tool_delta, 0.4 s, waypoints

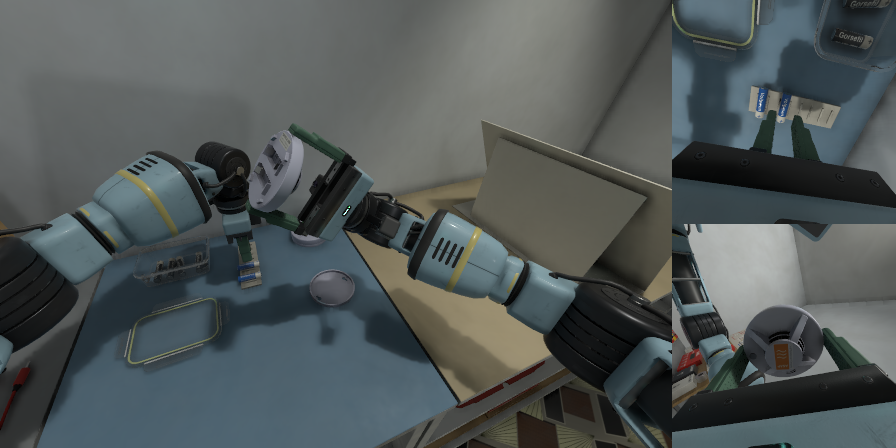R -72 152 302, -72 -61 -32, 56 -79 26, 99. L -201 416 442, -1 100 -1, -33 1 94, 23. Base. Camera 472, 0 61 79, 100 0 0

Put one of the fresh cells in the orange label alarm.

R500500500500500500490 L497500532499500500500 B500500500
